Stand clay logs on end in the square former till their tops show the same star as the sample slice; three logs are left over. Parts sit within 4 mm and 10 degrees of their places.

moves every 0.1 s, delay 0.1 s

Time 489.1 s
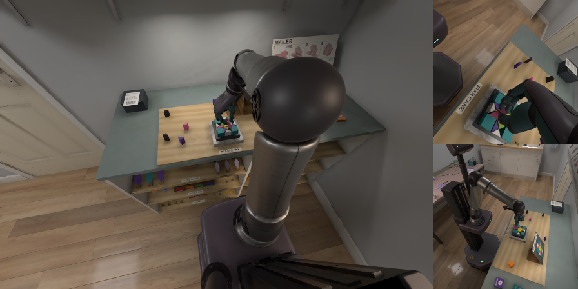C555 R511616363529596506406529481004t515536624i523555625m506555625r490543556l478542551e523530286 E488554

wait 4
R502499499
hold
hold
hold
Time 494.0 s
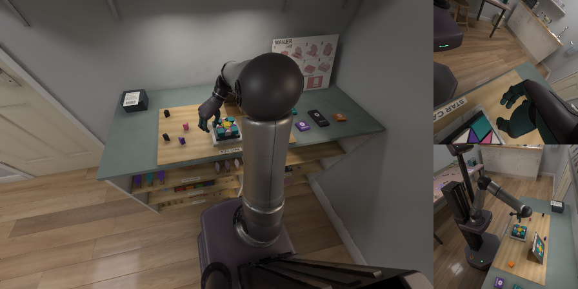C555 R487624359501600500427501431024t515527624i524566625m506566625r490541566l479540559e516537302 E488554

R442503490500455501500
R440507489500457501500
R441512489500460500500
R453518491500469500500
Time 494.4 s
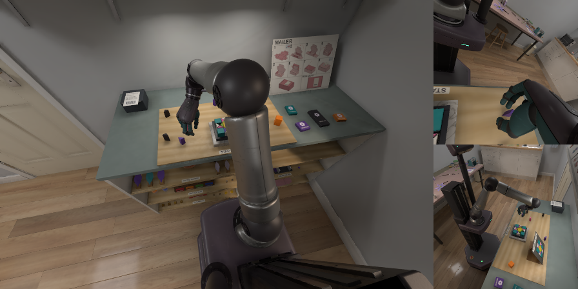C555 R467625356500600500470500405024t515527624i524566625m506566625r490541566l479539560e506544310 E488554

R469520494500479500500
R485515497500489501500
hold
hold
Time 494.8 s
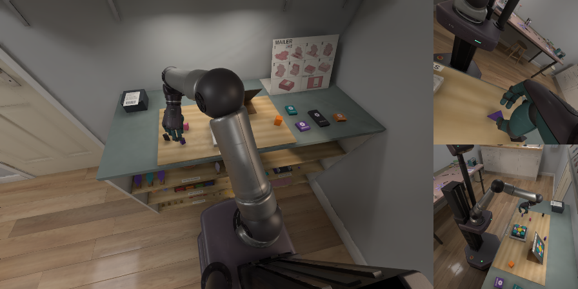C555 R457631354500600500494500400024t515527624i524566625m506566625r490541566l479539560e500548314 E488554

hold
hold
R501507500t500504500i500496500m500496500
R502513500
R502513500t500504500i500496500m500496500
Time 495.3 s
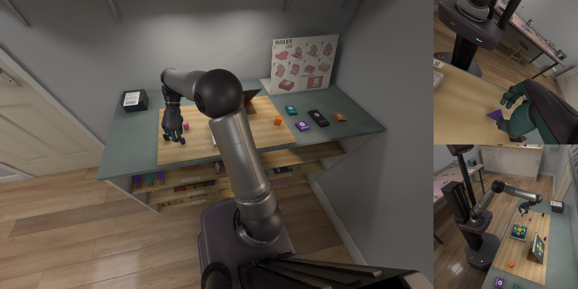C555 R457633354499600500494500400020t515529624i524564625m506564625r490541566l479539560e500549314 E488554

Rt500504500i500496500m500496500
Ri500496500m500496500
Rt500504500i500496500m500496500
Rt500504500i500496500m500496500
